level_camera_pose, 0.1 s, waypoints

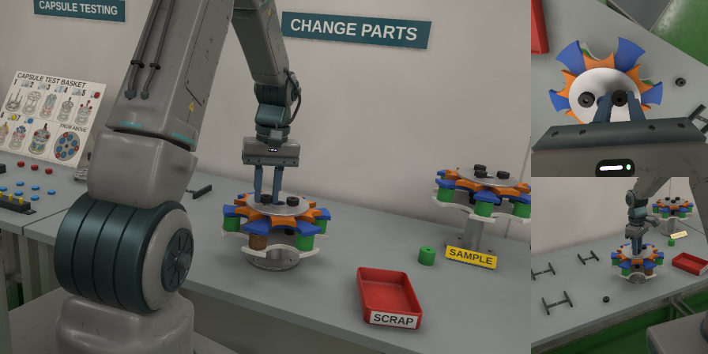R 29 323 887, -1 100 0, -99 -1 -13, 26. Base. Camera 476, 3 30 95, 100 -8 0
R507581472499600500401499487026 B500500500

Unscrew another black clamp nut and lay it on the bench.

R507581472499600500403499475000
